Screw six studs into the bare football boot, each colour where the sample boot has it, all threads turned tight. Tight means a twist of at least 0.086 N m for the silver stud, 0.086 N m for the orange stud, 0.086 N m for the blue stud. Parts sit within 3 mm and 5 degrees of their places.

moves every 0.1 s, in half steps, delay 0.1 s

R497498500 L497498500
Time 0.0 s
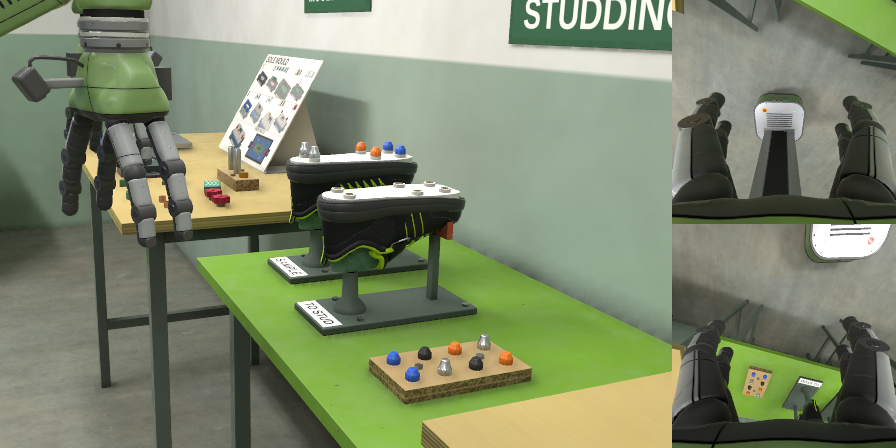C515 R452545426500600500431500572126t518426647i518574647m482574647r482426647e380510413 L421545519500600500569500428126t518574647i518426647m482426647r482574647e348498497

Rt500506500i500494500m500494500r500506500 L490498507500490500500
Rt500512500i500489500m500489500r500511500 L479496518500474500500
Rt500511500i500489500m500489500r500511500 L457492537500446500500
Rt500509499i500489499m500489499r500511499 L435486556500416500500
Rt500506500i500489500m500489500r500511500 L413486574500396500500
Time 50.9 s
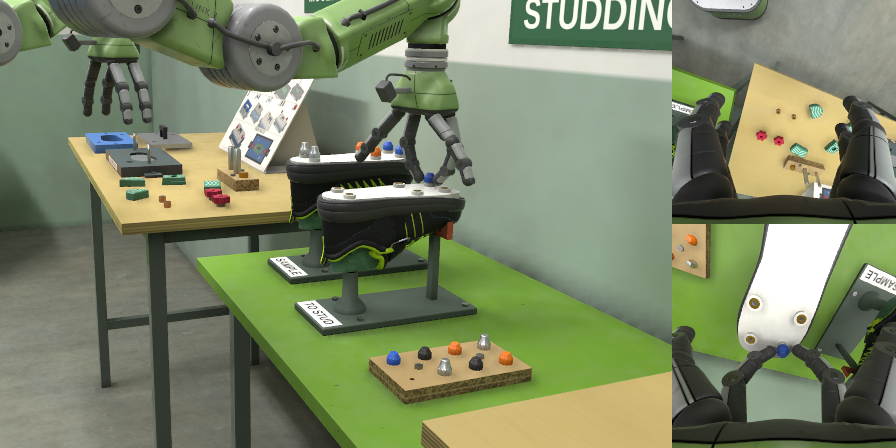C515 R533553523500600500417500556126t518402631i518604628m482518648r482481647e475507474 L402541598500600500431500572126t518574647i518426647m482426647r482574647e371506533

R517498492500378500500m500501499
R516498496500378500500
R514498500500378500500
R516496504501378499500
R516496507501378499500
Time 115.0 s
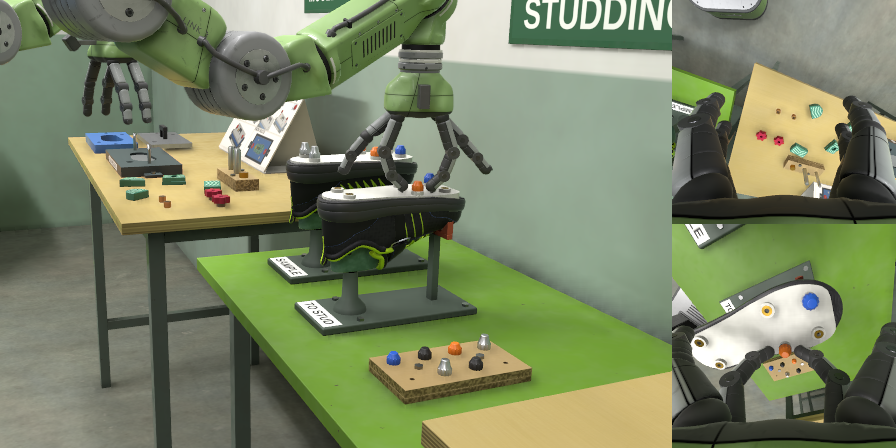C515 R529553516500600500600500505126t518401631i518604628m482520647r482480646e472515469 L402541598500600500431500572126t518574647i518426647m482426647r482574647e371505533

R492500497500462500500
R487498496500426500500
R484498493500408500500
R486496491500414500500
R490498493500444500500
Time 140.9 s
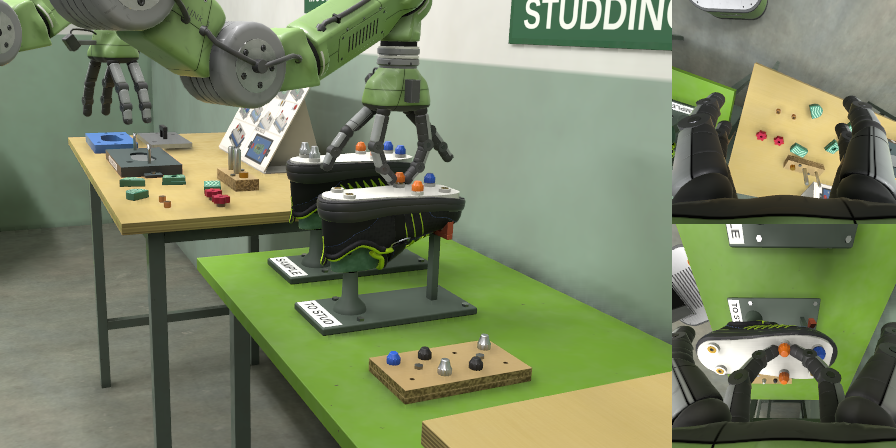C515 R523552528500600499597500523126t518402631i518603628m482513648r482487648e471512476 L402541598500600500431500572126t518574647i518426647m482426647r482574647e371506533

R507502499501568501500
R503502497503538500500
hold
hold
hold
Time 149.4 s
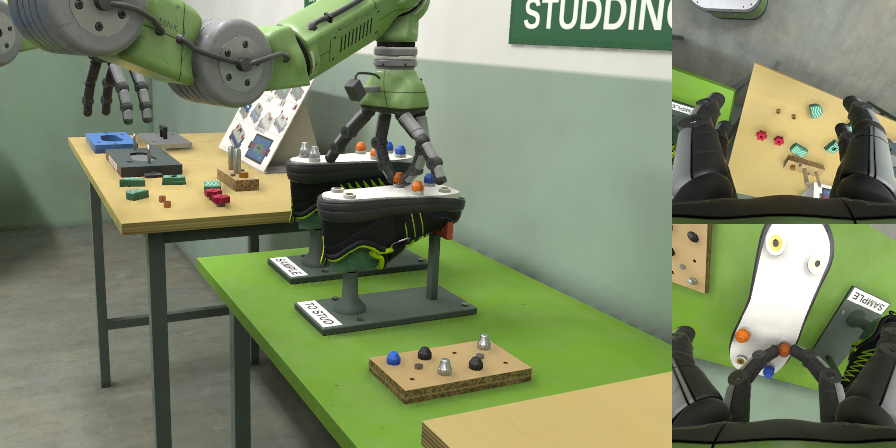C515 R520552521501600500444501583126t518402631i518603628m482513648r482487648e467513471 L402541598500600500431500572126t518574647i518426647m482426647r482574647e371506533

R494500514501618501500
R499500516500618500500
R501500516500616500500
R504500513500616500500
R508500511501618501500
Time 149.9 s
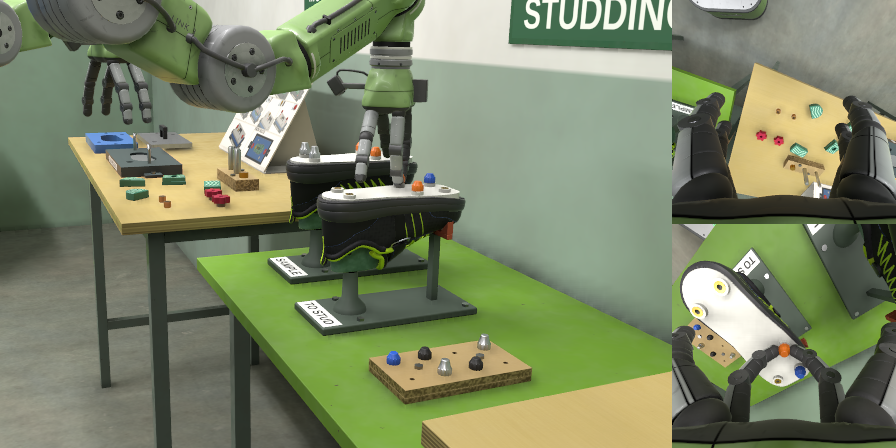C515 R520552526500600499543500590126t518402631i518603628m482513648r482487648e468513474 L402541598500600500431500572126t518574647i518426647m482426647r482574647e371506533

R510500510501618501500
R513500507500616500500
R514500503500612500500
R511500500501594499500
R509500497501570499500
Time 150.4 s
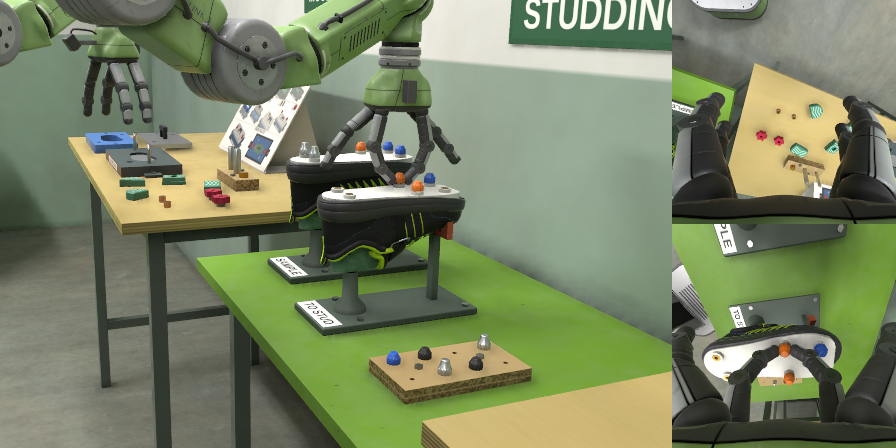C515 R524552528499600499599501511126t518402631i518603628m482514648r482487648e471511476 L402541598500600500431500572126t518574647i518426647m482426647r482574647e371506533

R503500497501538499500
R500500497
R497500497501502501500
hold
hold
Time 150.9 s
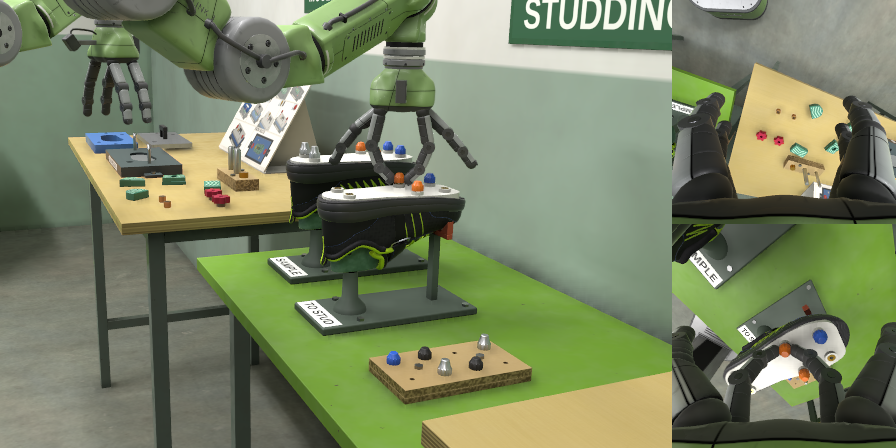C515 R525552528500600500599500487126t518402631i518603628m482514648r482488648e472511476 L402541598500600500431500572126t518574647i518426647m482426647r482574647e371506533

Rm500504500r500494500
Rm500507500r500490500
Rm500509500r500490500
Rm500509500r500492500
Rm500501500r500499500
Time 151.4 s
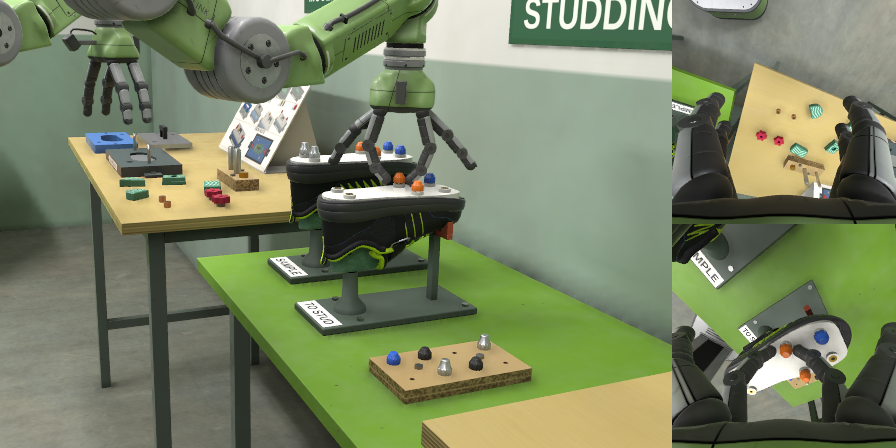C515 R524553528499600500599501487126t518402631i518603628m482521648r482479648e471511476 L402541598500600500431500572126t518574647i518426647m482426647r482574647e371506533

Rm500498499r500502499
Rm500496499
Rm500497499
hold
Rm500499499
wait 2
R494498497500476500500
R492498497500450500500
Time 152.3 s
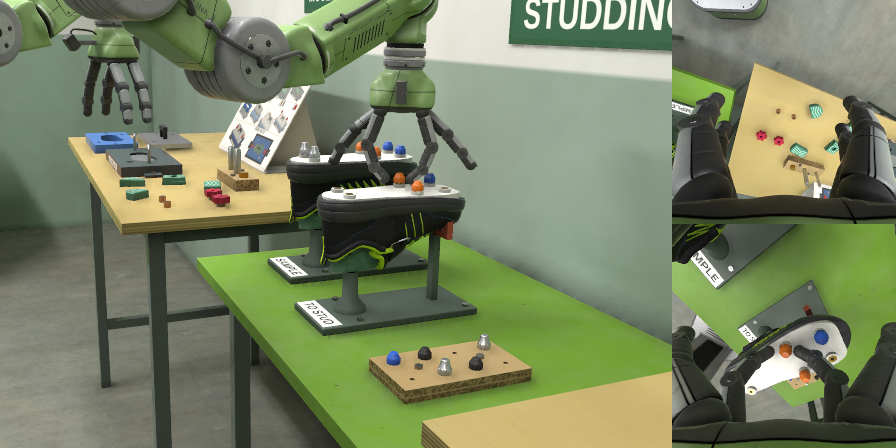C515 R524553528499600500599501488126t518402631i518603628m482519647r482480647e471511476 L402541598500600500431500572126t518574647i518426647m482426647r482574647e371506533

R487498496500418500500
R484496493501398499500
R482498490500386500500
R483498486500382500500
R487498484500382500500
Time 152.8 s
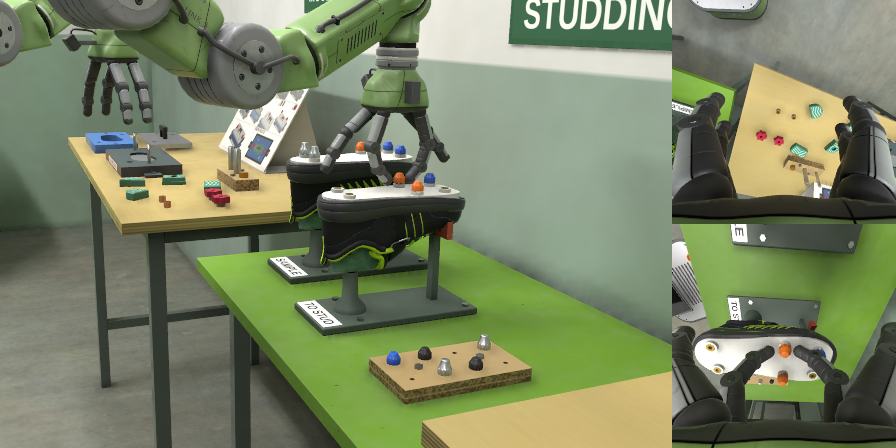C515 R521553527500600500576500564126t518402631i518603628m482519647r482480647e469513475 L402541598500600500431500572126t518574647i518426647m482426647r482574647e371506533

R490498482500384500500
R493498482500384500500
R497498480500382500500
R502498479500382500500
R504498479500382500500
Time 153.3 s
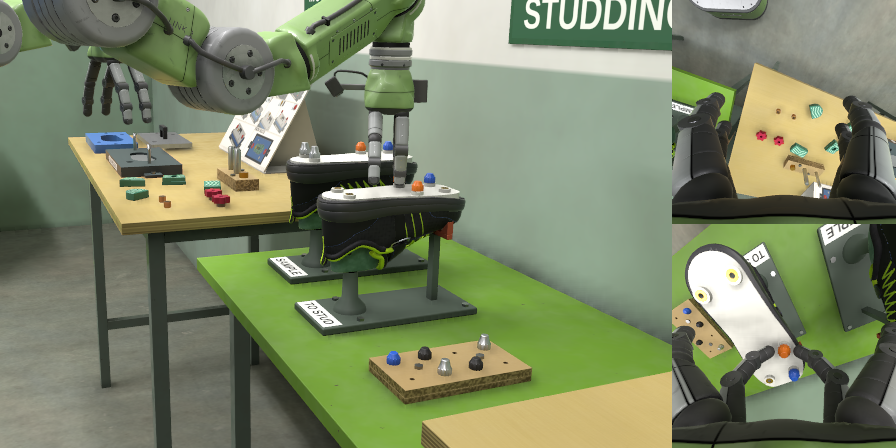C515 R520553523500600500483500599126t518402631i518603628m482519647r482480647e467514471 L402541598500600500431500572126t518574647i518426647m482426647r482574647e371506533

R507498482500382500500
R511498486499384499500
R513498487499384499500
R514500492500384500500
R516500493500382500500
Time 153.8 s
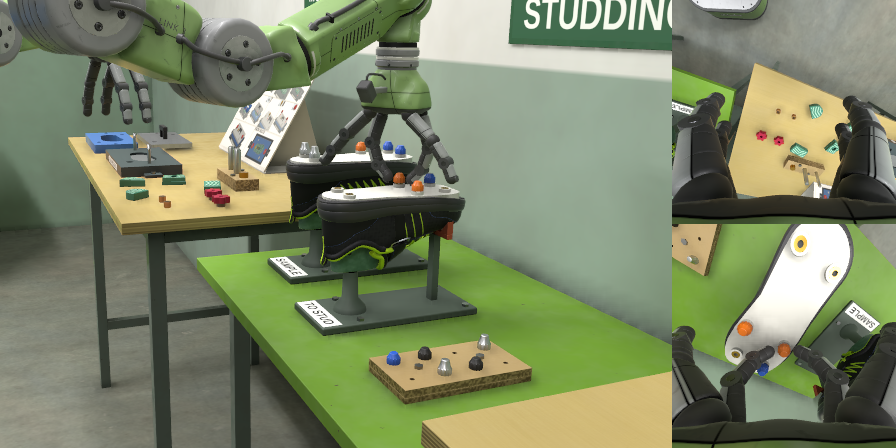C515 R522552519500600500406500535126t518402631i518603628m482519647r482480647e468511469 L402541598500600500431500572126t518574647i518426647m482426647r482574647e371506533

R517498497500382500500
R516496501501384499500
R514498506501384499500
R513498507501382499500
R511498511500382500500
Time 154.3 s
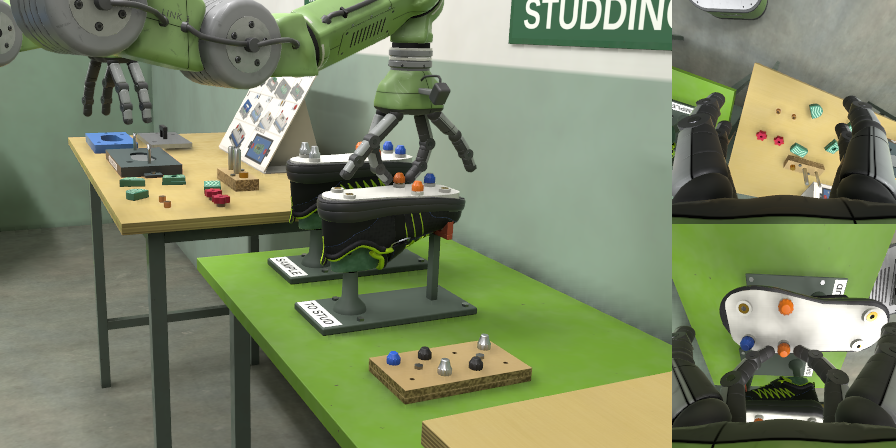C515 R527553520500600500422500437126t518402631i518603628m482519647r482480647e470505470 L402541598500600500431500572126t518574647i518426647m482426647r482574647e371506533

R508498514500384500500
R504498516501384499500
R500496514501384499500
R497498514501384499500
R491498514500382500500
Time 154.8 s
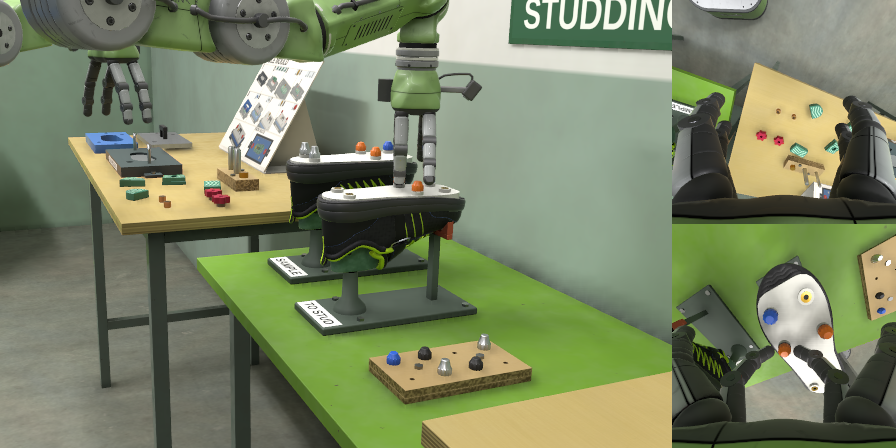C515 R528553524500600500515500401126t518402631i518603628m482519647r482480647e471499473 L402541598500600500431500572126t518574647i518426647m482426647r482574647e371506533

R490498513500382500500
R487498510500384500500
R486498508503388500500
R486498506503406500500
R487498501500432500500
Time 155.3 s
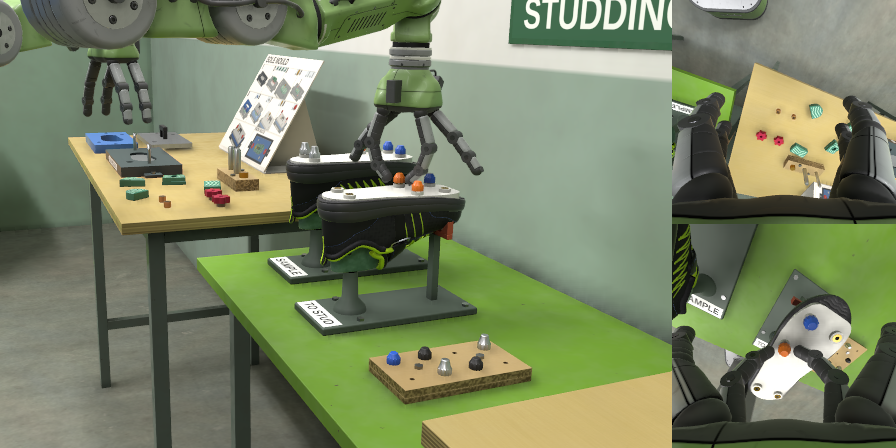C515 R526553528500600500592501461126t518402631i518603628m482519647r482480647e470494474 L402541598500600500431500572126t518574647i518426647m482426647r482574647e371506533

R493500499500462500500
hold
hold
hold
Rm500491500r500509500
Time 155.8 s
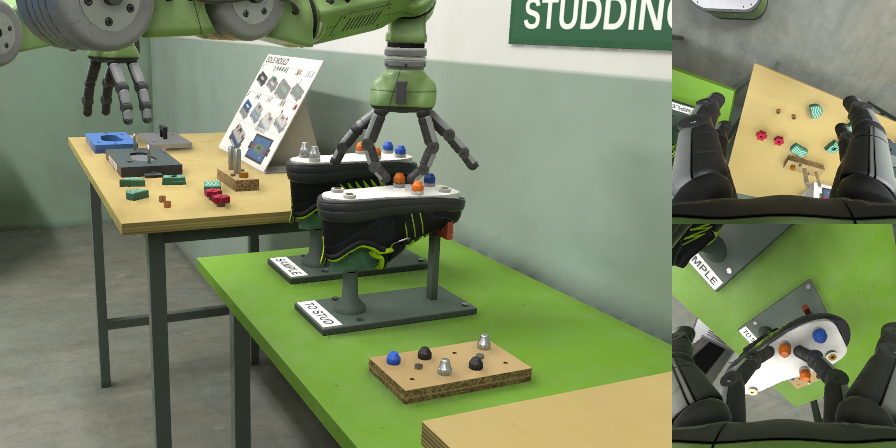C515 R525553528500600500599500484126t518402631i518603628m482519647r482480647e469494474 L402541598500600500431500572126t518574647i518426647m482426647r482574647e371506533

Rr500510500
Rm500492500
R497498497m500492499r500506499
Rm500488498r500510498
Rm500486496r500514496
Rm500484495r500517494
Rm500481492r500519492
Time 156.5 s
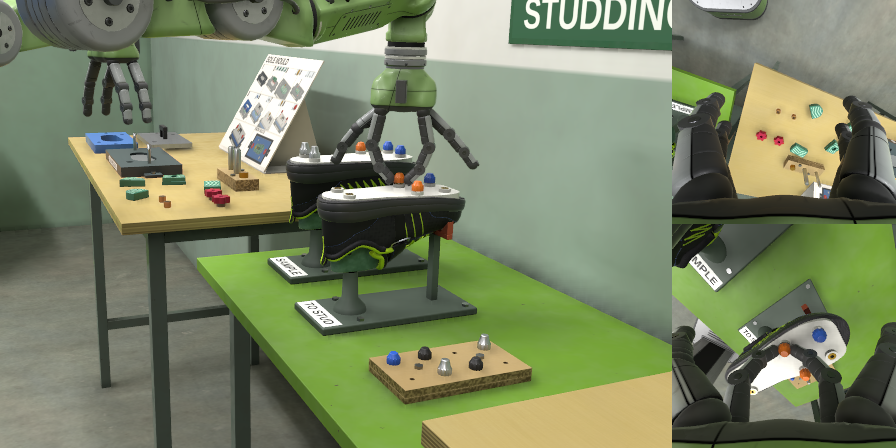C515 R525552528500600500599500483126t518402631i518603628m482514649r482487648e469494474 L402541598500600500431500572126t518574647i518426647m482426647r482574647e371506533

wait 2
R503500497500522500500
R506500494500550500500
R509500492500582500500e510502501 Le503502503
R511500489500602500500
R511500486500614500500
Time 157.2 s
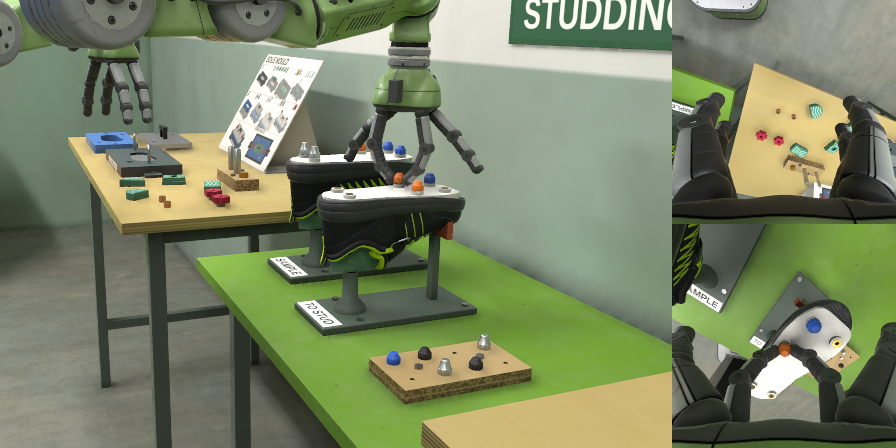C515 R527552527500600500578500437126t518402631i518603628m482514649r482487648e471495474 L402541598500600500431500572126t518574647i518426647m482426647r482574647e371506533

R509500483500618500500
R506500480500618500500
R502500479500618500500
R499500479500618500500
R494500480500616500500
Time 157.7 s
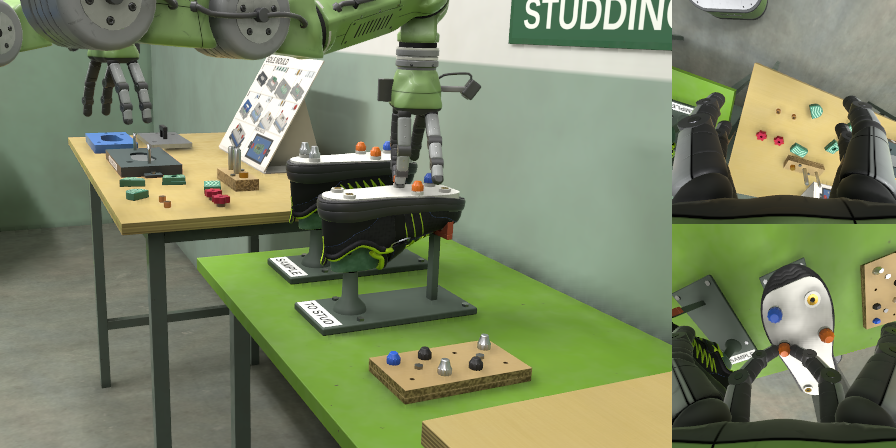C515 R529552523500600501485501401126t518402631i518603628m482513648r482487648e471500471 L402541598500600500431500572126t518574647i518426647m482426647r482574647e371506533

R490500482499616499500
R487500482499616499500
R485500484500616500500
R483500489500616500500
R482500493499616501500
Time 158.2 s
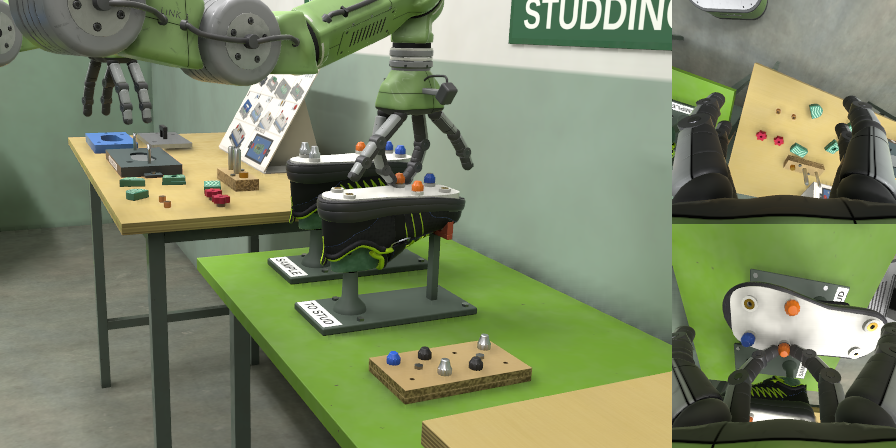C515 R526553520501600501407501463126t518402631i518603628m482513648r482487648e469507469 L402541598500600500431500572126t518574647i518426647m482426647r482574647e371506533

R480500494499616501500
R480500500500616500500
R480500503500616500500
R483500506501616501500
R486500508500616503500
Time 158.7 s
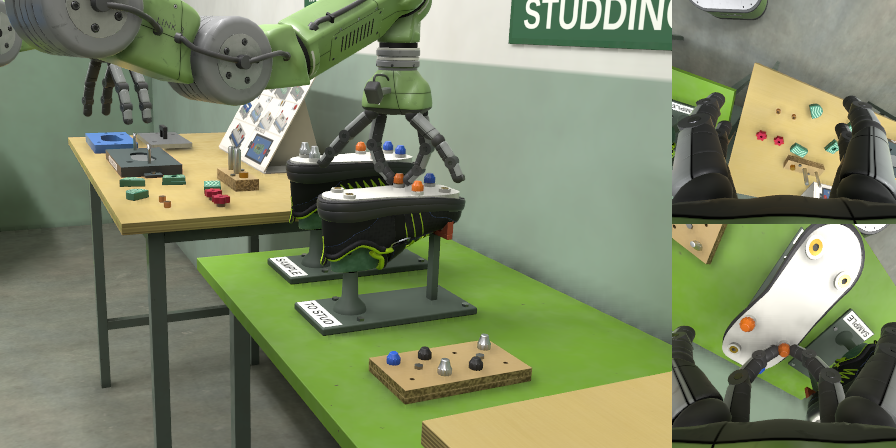C515 R521553520501600500421501561126t518402631i518603628m482513648r482487648e467512469 L402541598500600500431500572126t518574647i518426647m482426647r482574647e371506533

R489500511499616501500
R490500513499616501500
R494500514500618500500
R497500514500618500500
R500500514500616500500
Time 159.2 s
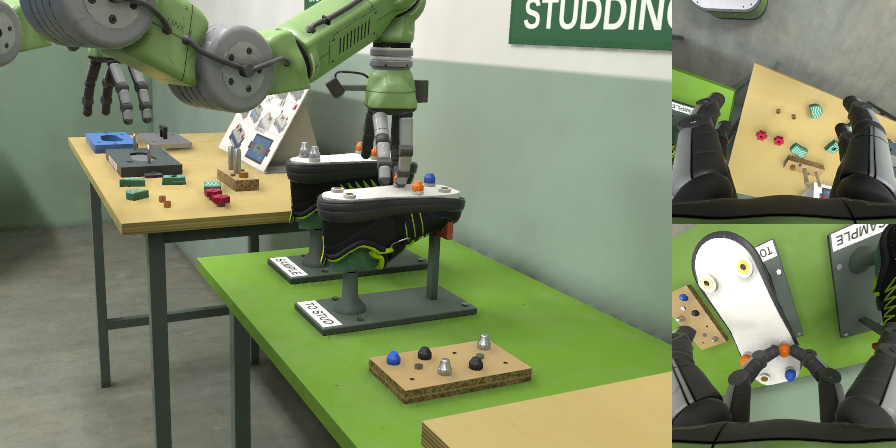C515 R520553524500600499512501599126t518402631i518603628m482513648r482487648e467514473 L402541598500600500431500572126t518574647i518426647m482426647r482574647e371506533

R504500513501616501500
R508500511501616501500
R510500510500616500500
R513500507500616500500
R514500503501614499500
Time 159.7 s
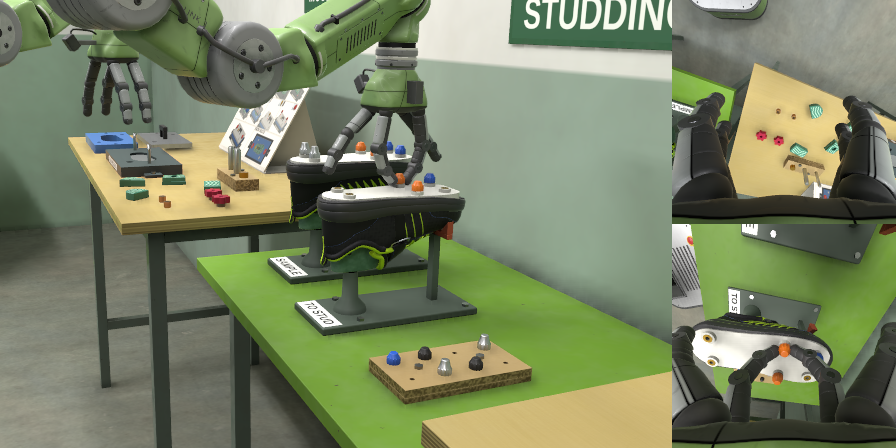C515 R522553528499600499591501541126t518402631i518603628m482514648r482487648e470512476 L402541598500600500431500572126t518574647i518426647m482426647r482574647e371506533

R511500500501594499500
R509500497501570499500
R506500497501538501500
hold
hold
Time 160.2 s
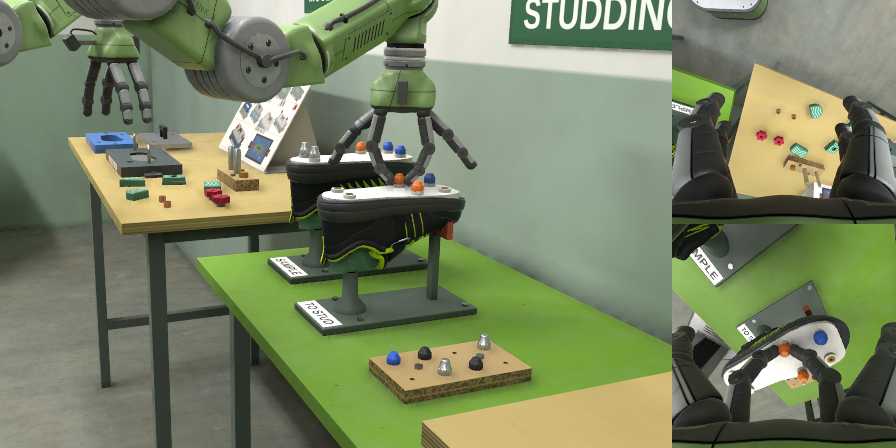C515 R525553528499600500599501489126t518402631i518603628m482514648r482487648e472511476 L402541598500600500431500572126t518574647i518426647m482426647r482574647e371506533

hold
Rm500506500r500492500
Rm500509500r500489500
Rm500511500r500490499
Rm500507500r500493500
Rm500501500r500501500
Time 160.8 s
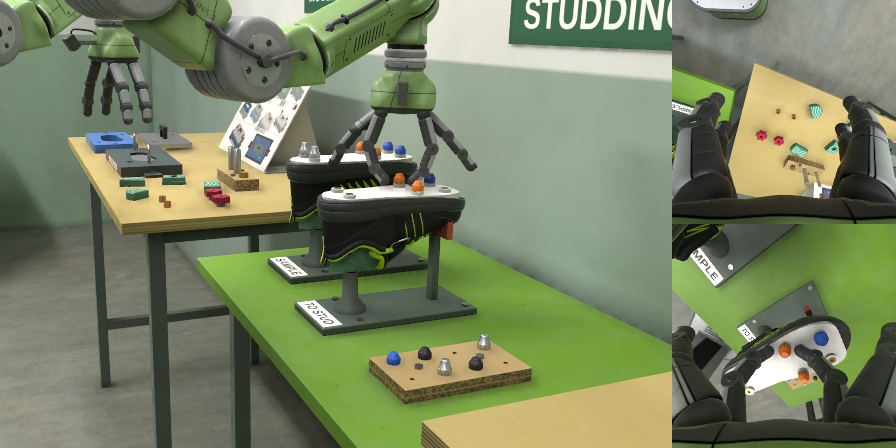C515 R525553528499600500599501489126t518402631i518603628m482523648r482478648e472511476 L402541598500600500431500572126t518574647i518426647m482426647r482574647e371506533

Rm500496500r500503500
Rm500496499
Rr500502499
hold
Rm500500499
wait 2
R494498497500478500500
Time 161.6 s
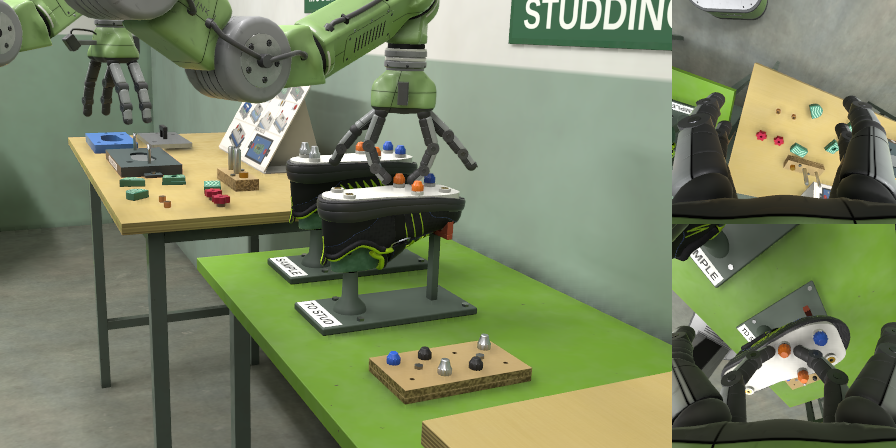C515 R525553528499600500599501489126t518402631i518603628m482519647r482481647e472511476 L402541598500600500431500572126t518574647i518426647m482426647r482574647e371506533

R489498497500450500500
R484498496500420500500
R484496493501398499500
R483498489501386499500
R483498486500384500500
